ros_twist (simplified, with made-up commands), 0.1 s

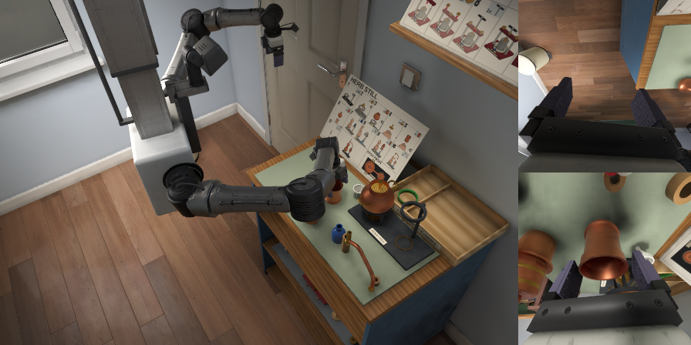R 556 -211 944, 13 -23 -97, 88 48 0, 80. L 516 326 1190, 0 0 -100, 0 -100 0, 94. Base. Camera 78 -1116 2115, 15 67 -73, 95 -30 -8

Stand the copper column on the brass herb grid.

right_twist: {linear: {x: -0.001, y: -0.002, z: -0.008}, angular: {x: 0.00, y: 0.00, z: 0.00}}
right_gripper: {position: 0.080}
left_twist: {linear: {x: 0.000, y: 0.000, z: 0.000}, angular: {x: 0.00, y: 0.00, z: 0.00}}
left_gripper: {position: 0.094}
cmd_vel: {linear: {x: 0.000, y: 0.000}, angular: {z: 0.00}}
